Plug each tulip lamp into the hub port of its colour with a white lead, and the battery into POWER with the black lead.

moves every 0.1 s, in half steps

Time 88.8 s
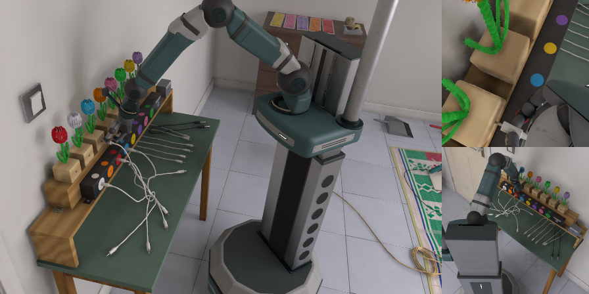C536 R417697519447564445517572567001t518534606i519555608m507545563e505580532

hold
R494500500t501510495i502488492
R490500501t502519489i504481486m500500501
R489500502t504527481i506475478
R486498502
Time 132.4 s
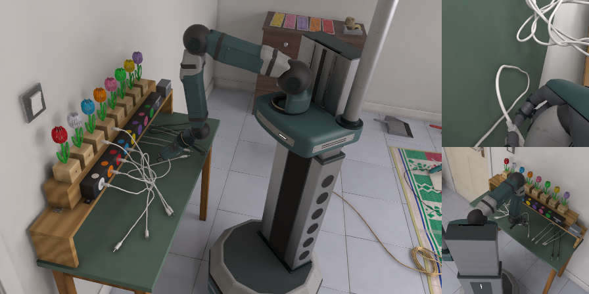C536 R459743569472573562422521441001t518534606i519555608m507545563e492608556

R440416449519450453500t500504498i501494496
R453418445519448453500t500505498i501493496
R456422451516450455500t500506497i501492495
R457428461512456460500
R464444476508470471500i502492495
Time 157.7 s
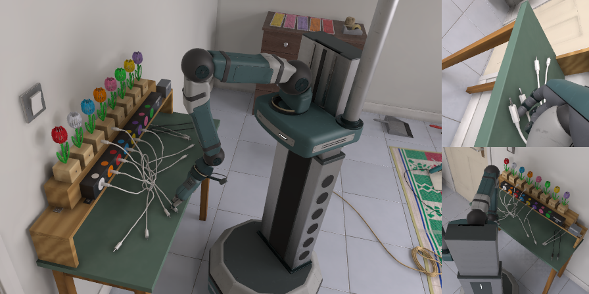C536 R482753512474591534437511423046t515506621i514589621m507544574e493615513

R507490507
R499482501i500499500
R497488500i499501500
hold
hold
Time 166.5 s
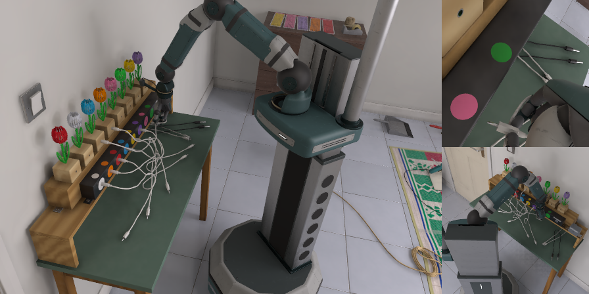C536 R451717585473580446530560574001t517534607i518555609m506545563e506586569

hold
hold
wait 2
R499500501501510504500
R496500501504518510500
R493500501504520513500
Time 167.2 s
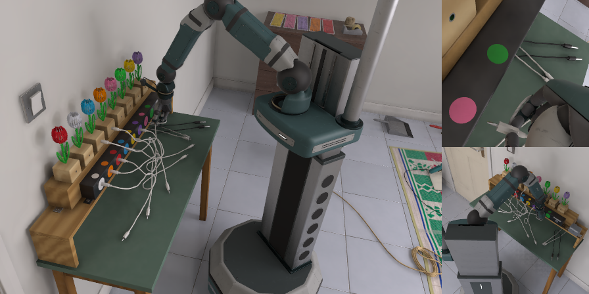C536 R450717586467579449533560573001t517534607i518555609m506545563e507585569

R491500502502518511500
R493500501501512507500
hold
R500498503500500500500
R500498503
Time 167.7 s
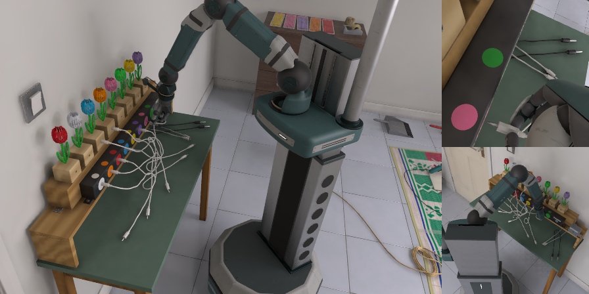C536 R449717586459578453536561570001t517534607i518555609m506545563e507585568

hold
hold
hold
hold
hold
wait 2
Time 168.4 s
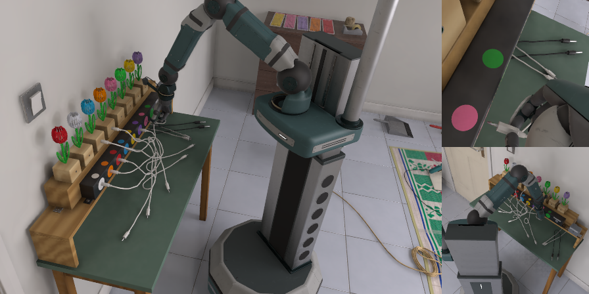C536 R449717586459578453536561571001t517534607i518555609m506545563e507585568

hold
hold
hold
hold
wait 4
R496500501
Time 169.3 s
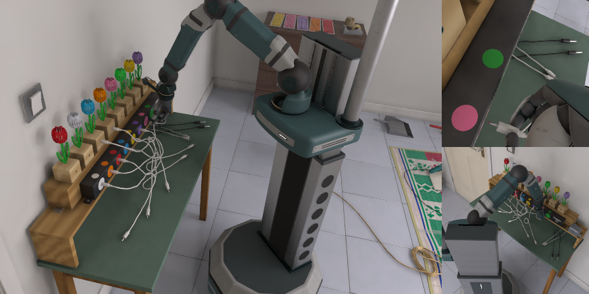C536 R449717586459578453536561571001t517534607i518555609m506545563e507585568

R491500502
R491500502
R493500504
R494500503501500501500
R496500501
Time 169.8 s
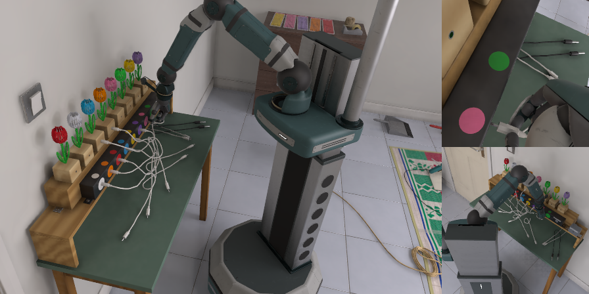C536 R447717586458578453535561571001t517534607i518555609m506545563e506586568

R496500501501502501500t501507497i502493495
R494500503t501508497i502492495m500500499
R496500501500500500500t501509496i502491494
Ri501491494
Rt502510495i501490494
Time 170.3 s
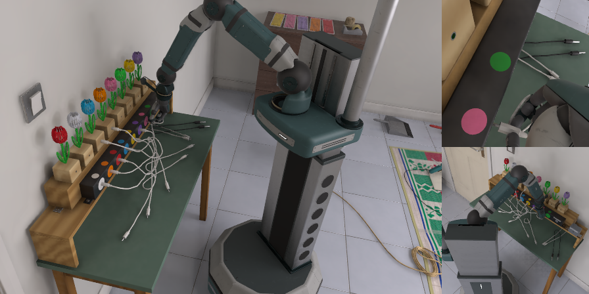C536 R446717586458578454536561570000t516534606i519554609m506545563e506586568

hold
R499500501
hold
hold
R496500501t503517491i504483488m500499501
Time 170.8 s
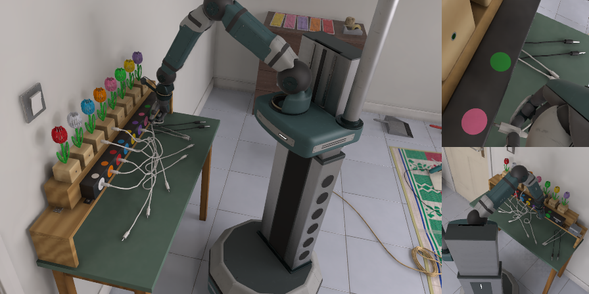C536 R446717586458578454536561571000t516535606i519555609m506545563e506586568

R491500502t505526482i506476479m500499502
R484500503t506528480i507474476m500500501
R481498503500498500500
R477496505i507474477m500501499
R476496506t507526482
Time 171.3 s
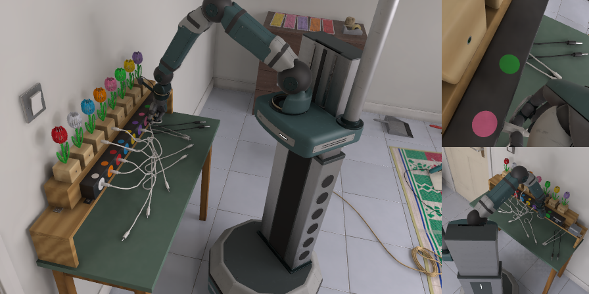C536 R443717587458578453536561571000t514537604i519555609m506545563e505588568

R476498506
hold
hold
hold
R491498502
R499498501
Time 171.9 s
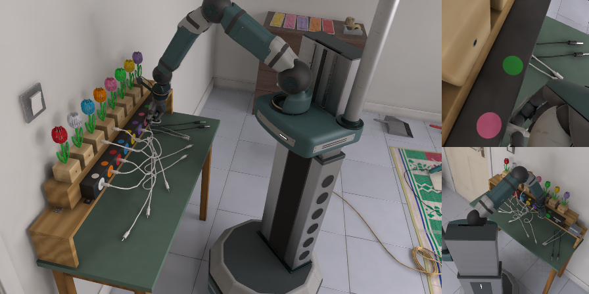C536 R443717587458578453536561570000t513538604i519555609m506545563e505588568

R501498501
R503498500
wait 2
Rt507523485i506476480m500500501
Rt505510495i503490491m500500503
Rt503494502i499509498m500497507
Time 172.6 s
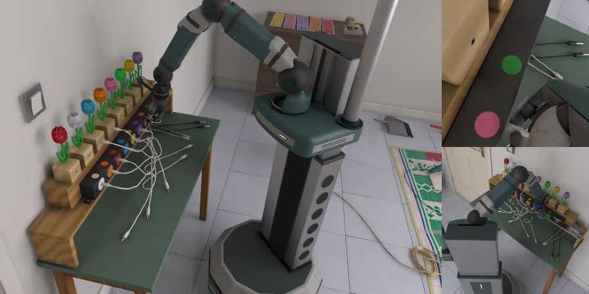C536 R443717587458578453535561571000t514537605i519555609m506545564e505587568

Rt502489501i498516499m500499509
Rt502486502i498517499m500499507
Rt501489502i499514500m500501505
Rt500496500i499509499m500500503
Ri499507500m500500502
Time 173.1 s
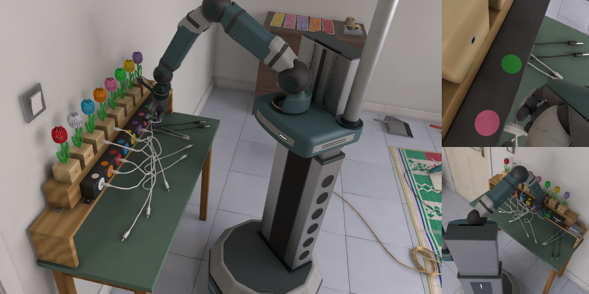C536 R443717587458578453535561571020t517522607i517572607m506544574e505587568

hold
Ri500504500
R503492503i500503500
R504480502
R513462499501498501500i500502501
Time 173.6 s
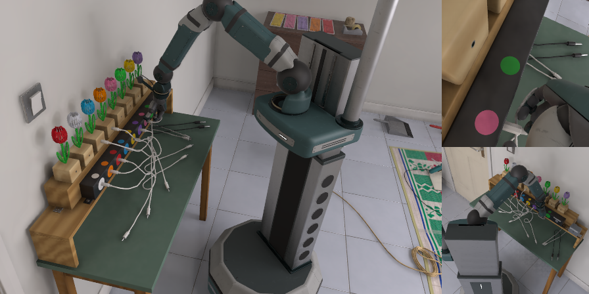C536 R444715587458578453535561571020t517523606i517573607m506544576e506586568

R529442493501492501500i500501501m500499499
R549438480506480503500
R573458461510462505500i500500501m501500499
R582480444514446506500i500501500
R578498434518436508500i500498500
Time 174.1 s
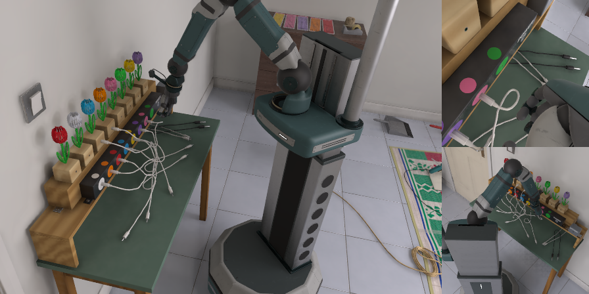C536 R458704578467580449512557581020t517523606i517573608m507543574e517571563

R570508428521432508500
R567512428521430508500m499500500
R563514429522430507500i500499500
R557514435522434507500
R545510446518446505500
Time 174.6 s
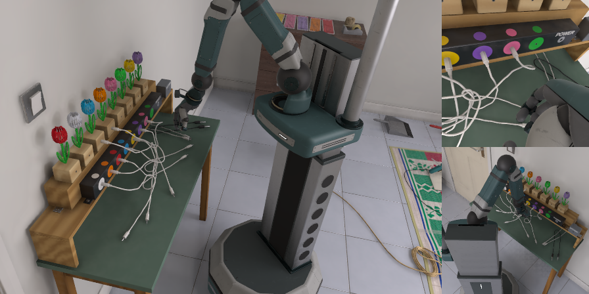C536 R478707560494588453453539580019t517523606i517571608m506543574e520566556

R529508460513462505500
R514504477507480502500
R506502489
R500500497500498500500
R499500499
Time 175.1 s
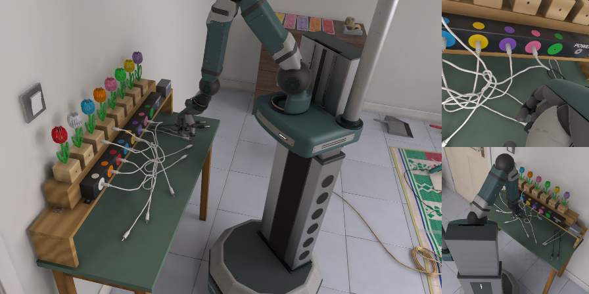C536 R482709555500591459438532572019t516523606i517571608m506543574e520566554

hold
hold
R503506494503492500500
R508514488508480503500
R510520472517458506500
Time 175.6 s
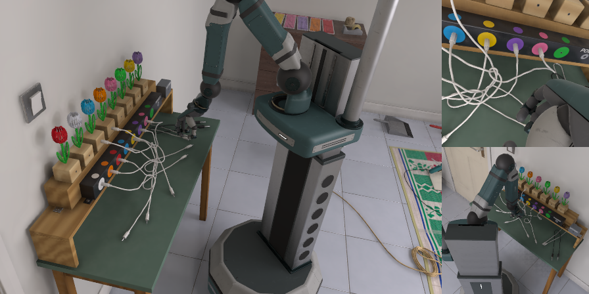C536 R483711553503593463430528565019t516523606i517571608m506543574e518567553

R508522455524438508500
R500514438529424508500
R491506425533416513500
R486510416535412514500
R483524416535416514500
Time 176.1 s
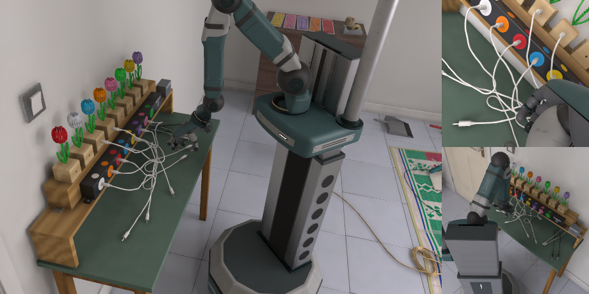C536 R482715537507600499400507503019t516523606i517571608m506543574e511572542

R485558433530430516500
R488590451526446514500
R489608470519462509500
R487610485515474508500
R475600496512482508500
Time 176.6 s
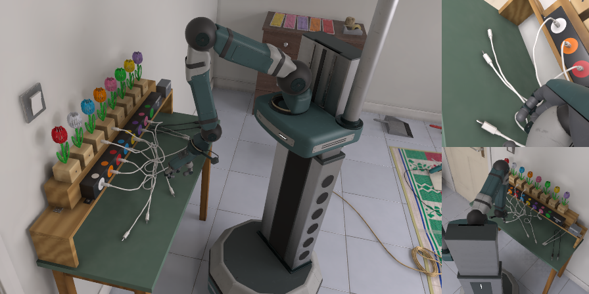C536 R478740529493598520407501463019t516523606i517571608m506543574e494597532

R462582502512486508500
R462554505508490506500
R471528504506494503500
R486510502503496503500
hold
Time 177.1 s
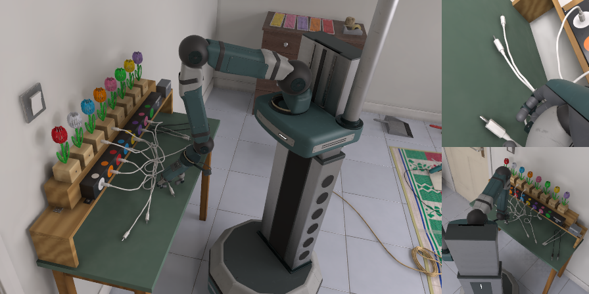C536 R470751530488596525410500457019t516523606i517571608m506543574e489612532

hold
R497504500501498501500t501504501i501495500
R494512500503496500500
R494520500503496500500t501504500i501495500
R496524501i500495500
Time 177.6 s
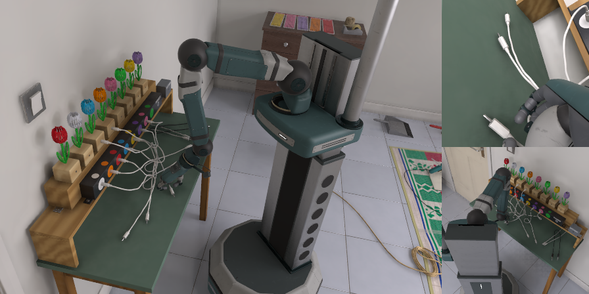C536 R469754530487595527411500454012t517527607i518566608m506543574e489614531

R499524501501498501500t500502500i500495500
R500522500t500502500i500495500
R500514500t500503500i501494500
Rt500503500i501494500
Rt500504500i501494500
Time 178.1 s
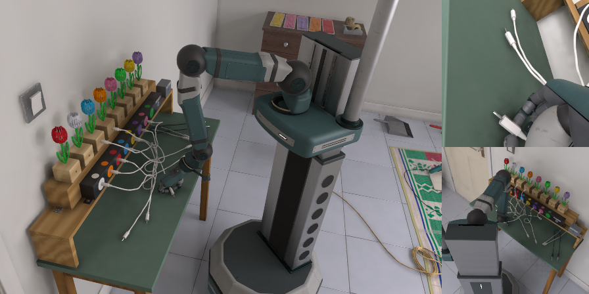C536 R469758530486595527411500454004t517531607i519558608m506543574e488619531

R500500500499502499500i500494500
R500500500490514495500t500504500i500494500
R500500503479530492500t500501499i500498499
R500502503466548490500i501498498m500500499
R501504504457562491500t501502498i501497497m500500497
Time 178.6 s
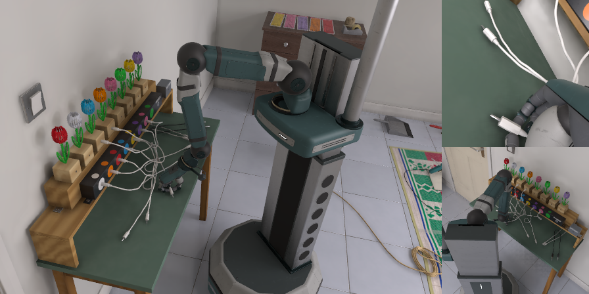C536 R469758530498599510402500480000t517533606i519554608m506543573e488618533

R501502504452568495500t501504498i501496498
R501502504452566501500m500500497
R501502504462554505500m500500497
R501502504473538506500i500496498m500500497
R501502501484520503500t500503499m500500497
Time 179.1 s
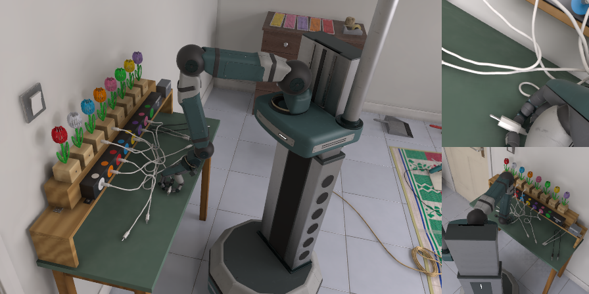C536 R469759530493597476404500529000t518535606i519553608m506544569e487621537

Rm500500497
hold
Rm500501498
R501498501t500504499i501495498
R503488500t501507497i502492496m500501499
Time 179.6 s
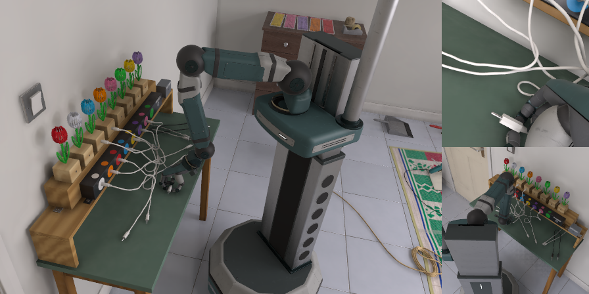C536 R470758530493597475405500530000t518537605i520550606m506544565e487622537

R504470499499502499500t501507497i502493497m500500498
R514444498496504498500t501507497i501493497
R521420500492510497500t501507497
R521402502488518492500t501508497
R515394508482526489500i501493496m500501499
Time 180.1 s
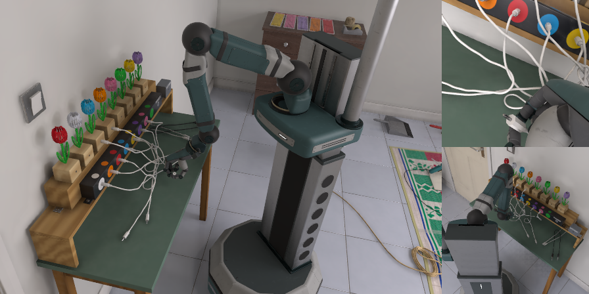C536 R474738530494595469408507540000t517538606i520548607m506544563e491603537

R501392516478536488500t502509496
R485394525474546486500i502492495
R470400533471554483500i502495496
R461408538468560480500
R455424543468564480500
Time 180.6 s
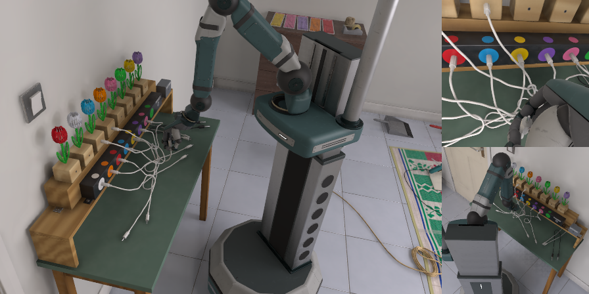C536 R467711537487585449440534572000t517539606i520549607m506545563e510573543

R452438549470568482500
R447452551471570480500
R439462552474568480500
R427472556477564483500
R415480558481560485500
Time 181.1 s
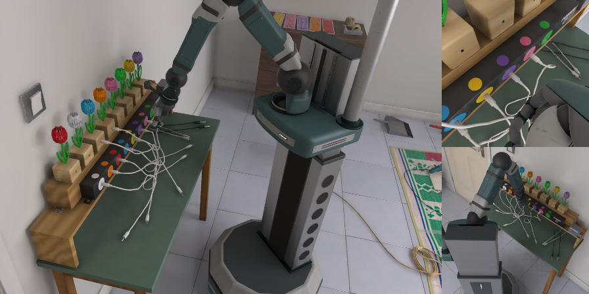C536 R449699550465576445499559581000t517539606i520549607m506545563e516567547

R414490554486548488500
R420498546490536492500
R440500533495524494500
R464500520497512497500t501507497i501495497m500500499
R484500509t501501499i500500499m500501498
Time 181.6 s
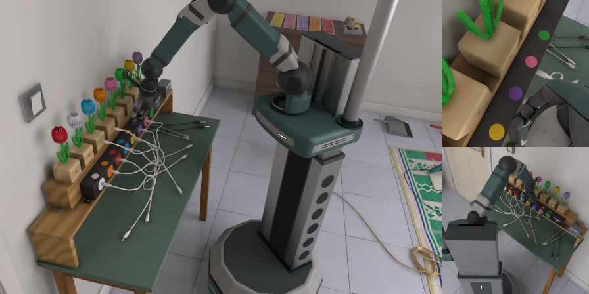C536 R432698559457575449523563574000t517539606i520549607m506545562e509575551

Ri500501500m500499501
Rt501500499m500499504
Rm500498505
R501500499m500500502
R510490496t500497500i500504500m500500502
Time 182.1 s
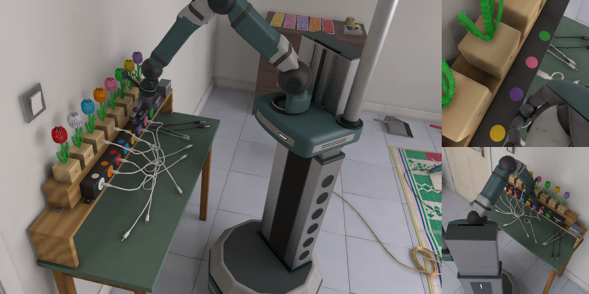C536 R432698559457575449523563574000t517538605i519551607m506544566e509576551

R523480493501496501500t499490502i498514501m500501504
R552476485504484502500t499486501i497519501m500500504
R579478477507472505500t500487501i498516500m500500503
R596488469511462506500m500499505
R604502465514456506500t500497500m500499505
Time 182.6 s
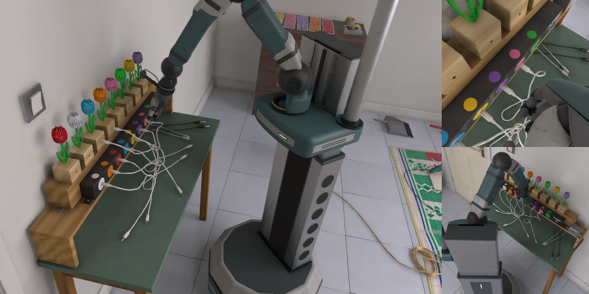C536 R452694554466576445502559581019t517523607i517571608m506544572e519565549

R602518464518446508500i499500500
R595528462521438508500i500499500
R577538463524432508500
R558546463528428510500
R540554466529428511500
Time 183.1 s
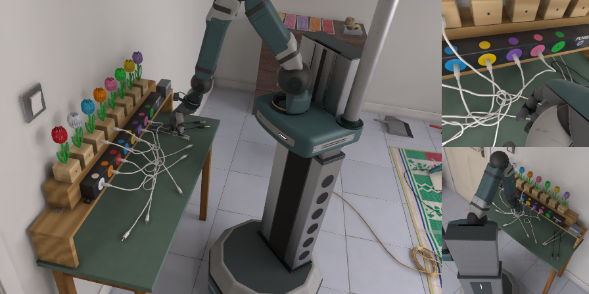C536 R474704545492586450446538575019t517523607i517571608m506543574e522563547

R528556469531428510500
R520558468534428510500
R514560468535426512500
R508562471535428512500
R504564472536428513500
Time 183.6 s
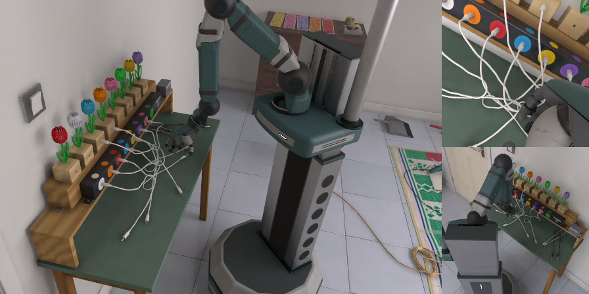C536 R479721538506598481405512530019t517523607i517570608m506543574e507576543

R501566472539428513500
R501568472540430515500
R501570472542430516500
R498572474542432516500
R497572479542438516500
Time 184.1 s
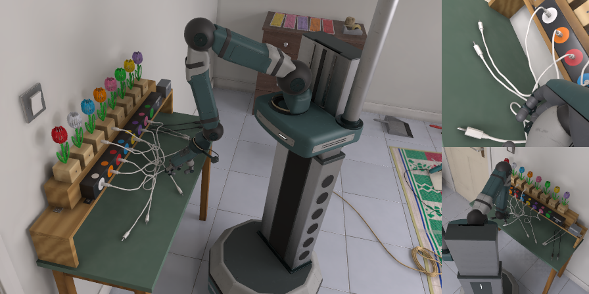C536 R479740533491597521406499466019t517523607i517570608m506543574e493599535

R497570484538446515500
R495554488528462513500
R493536495517478509500
R496518498508490503500
hold
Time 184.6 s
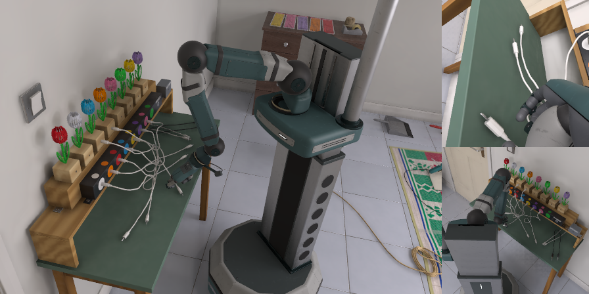C536 R477751532476591534418500443019t517523607i517570608m506543574e488616531

hold
hold
R501504499t500505500i500495500
R501508499
R500512500t501504500i501495500
R500516500t501502500i501495500
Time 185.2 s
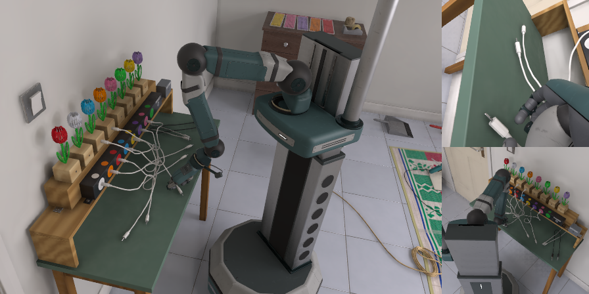C536 R477753532476591534418500443012t517527607i518565608m506543574e488617531

R501518501t501502500i501495500
R501520501t500502500i500495500
R500512500t500503500i500495500
Rt500504500i500495500
Rt500504500i501495500
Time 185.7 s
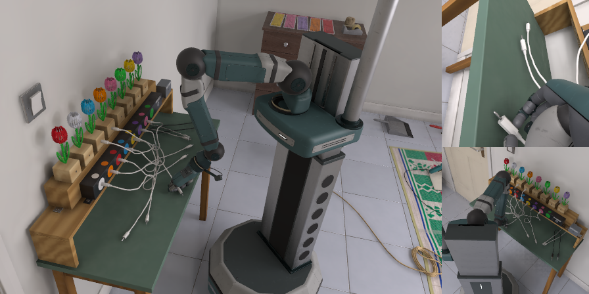C536 R477756532476591534418500443004t518532607i518558608m506543574e488621531

Rt500504500i501495500
Rt500504500i501495500
Rt500500499i500499499
Rt500502497i500497497m500500497
R500500500497502500500
